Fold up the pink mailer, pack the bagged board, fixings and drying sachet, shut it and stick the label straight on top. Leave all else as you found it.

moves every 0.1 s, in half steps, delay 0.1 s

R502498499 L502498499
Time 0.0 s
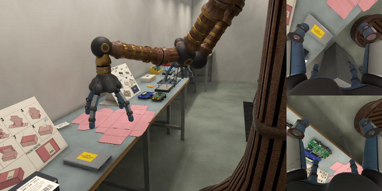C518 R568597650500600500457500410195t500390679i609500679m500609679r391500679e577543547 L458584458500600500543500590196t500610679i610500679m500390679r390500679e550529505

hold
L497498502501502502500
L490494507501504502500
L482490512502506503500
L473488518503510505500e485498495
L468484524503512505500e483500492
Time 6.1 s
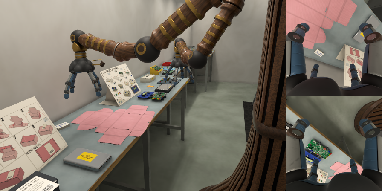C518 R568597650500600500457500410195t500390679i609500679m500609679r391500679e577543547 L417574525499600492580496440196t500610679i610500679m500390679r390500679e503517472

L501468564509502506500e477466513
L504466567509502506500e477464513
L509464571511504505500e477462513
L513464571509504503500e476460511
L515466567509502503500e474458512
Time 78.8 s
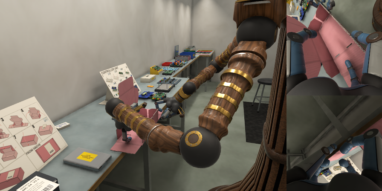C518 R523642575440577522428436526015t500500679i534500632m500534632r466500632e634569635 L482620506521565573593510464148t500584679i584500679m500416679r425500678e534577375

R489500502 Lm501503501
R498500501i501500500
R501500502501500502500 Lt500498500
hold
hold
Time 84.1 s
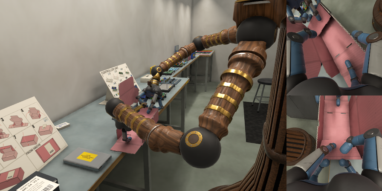C518 R503622554474575439449543574017t500498680i534500632m500534632r467499630e605529644 L482620506521564574593510465149t500584679i584500679m500416679r424500678e534577375

R499524503519502492500t500503498
R498516501529502490500t500504498r499501501e427410476
R500512500536502489500t500504498e413398462 Lm502502499
R501510502537502487500t500504498e409402450
R501512502536502486500e413418440
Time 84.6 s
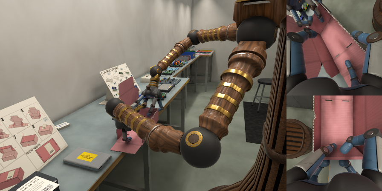C518 R503627555479587455452531582016t500499679i534500632m500535632r466500632e592514639 L482620506521564574593510465148t500584679i584500679m500417679r424500678e535576375

R500512500536502486500e418434434
R501514502537502487500t500505497 Lt500498500m501501500
R504518502539502486500m503498500r503498500e434482436
R504522502539502484500t500509495r504497499e434504433
R506526506541502482500m505496498r507496498e433508427
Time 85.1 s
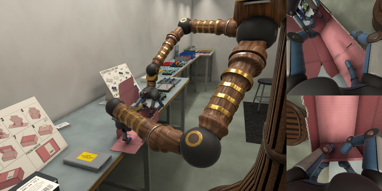C518 R503628556489599488457506590025t500494682i534500632m494538634r459504635e570496621 L482620506521564574593510464148t500584679i584500679m500416679r425500678e534577375

R507530507541502482500m507495497r509496496e437526429
R509534511538500485500m509494497r511495495e448532439 Lr446505486
R510540512532500486500t500513493m512492495r513493494
Rt500513493m512491493r513492492
R507536510513498491500t500513493m512490493r513491491 Lm501502501
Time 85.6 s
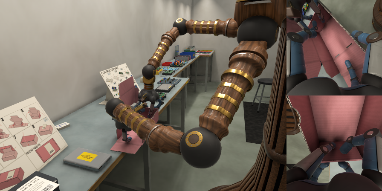C518 R504629558498599512458488590024t500497680i534500632m494541636r459506637e562498611 L482620506521564574593510464148t500584679i584500679m500416679r425500678e534577376

R503524501508498494500t500512493m509492493r510492493
Rm510491494r510492493
Rr511491493
Rt500514492m511490493
Rr512490492 Lm502501500
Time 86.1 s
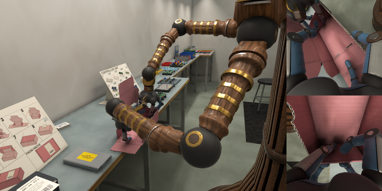C518 R504630559498599513458487590021t500497680i534500632m497538633r462504633e562498611 L482620506521564574593510465148t500585679i584500679m500417679r424500678e534577375

Rt500515492m511489493
R502518496508500494500t500515491m512489492r512490491
R502516496501498497500t500516491m512489491r513489491
R502514496490498499500t500516490m512488490r513489490
R501510494485498503500t500517490m512489490r512489490
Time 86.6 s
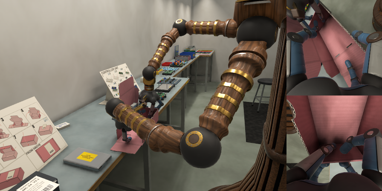C518 R504630559495600507458492590020t500497680i534500632m499536633r464502633e567500617 L482620506521564574593510465148t500585679i584500679m500417679r424500678e534577375

R500506493485498503500t500517489r511490490e521516524 Lt500498501
R499502491485498503500t500517489
R499498491485498503500t500517489r508492491 Lm501500499
R499494491486498504500
R497492492488498503500m504494494r507494493e519514518
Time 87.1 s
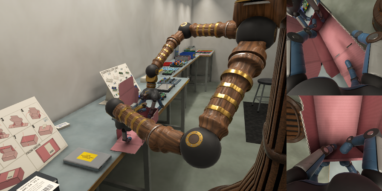C518 R504630558488598484456510589011t500501678i534500632m506532629r470496628e579505629 L481620506521564574593510465149t500585679i584500679m500417679r425500678e535577375

R498492494488498503500r503494496e516512513 Lm502500500
R499494496489498505500t500512492m500495497r503496497 Lt500497500
R499494496491500504500t500511493m499496498r501498499
R499492498492500503500t500509494m498501501r500500501
R499490498493500504500t500507495m498503502r499500503 Lt500498499
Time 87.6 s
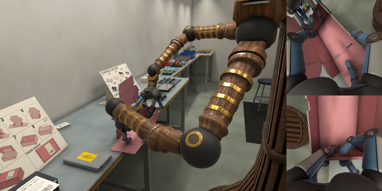C518 R504628557484594469455521587001t500506675i534500632m507526624r473493623e586511635 L481620506521564574593510465149t500584679i584500679m501416678r424500678e535577375

R500490500493500504500t500506496m498504503r498501503
R501492502492500503500t500504497m496505506r498501504
R502492503492500503500t500503498m495505506r497502504 Lm500501501
R501478502496500501500t500502499r497502504
R501462502500500500500t500501500r495505504e501478502 Lr447504486
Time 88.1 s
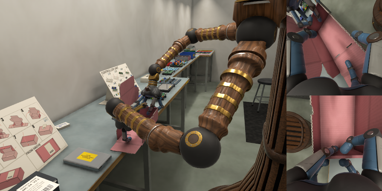C518 R504626557481591462453526585005t500508674i534500632m501532631r470495629e591513638 L482620506521565573593511464148t500584678i584500679m501416679r424500678e534576375

R503460501509498503500t500499501r496505503e491450497 Lm499501500
R502466499519494507500
R503470498527492508500 Lt500499501m499500500
R503472498530492509500t500499500 Lr448503486
R506478501532490508500t500496502
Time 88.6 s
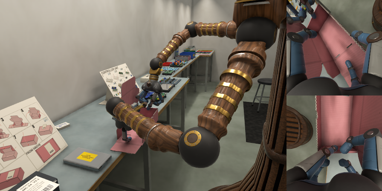C518 R504617557478594473449513585008t500506676i534500632m500534632r466500632e588500636 L482620507521565573593511464148t500584679i584500679m500417679r423501678e534576375

R508484504533490507500t500494503
R510490512534490504500t500495503e463452462
R512494518533490502500e466456463
R514496522533490500500
R516498521533492500500
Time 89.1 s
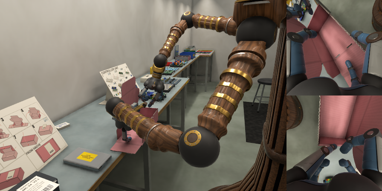C518 R507613562474596503440482578014t500500679i534500632m500534632r466500632e577484625 L482620507521565573593511464148t500584679i584500679m500417679r423500678e534576375

R516500521533492500500e471494471 Lm500499500
R513498520532492501500e478512481
R510500512522494500500e486514490
Re492510496
Lr448502486
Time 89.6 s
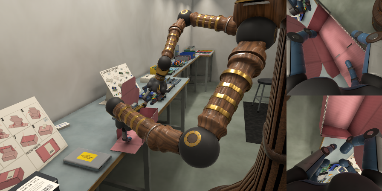C518 R510612567472593524436463567014t500500679i534500632m500534632r466500632e573484621 L482620507521565573593511464149t500584679i584500679m500416679r423500678e534576375

R500500500 Lt500500499
R499504503
R498518518501500502500
R498536533501498504500 Lm500501499
R498544526501498504500e502532511
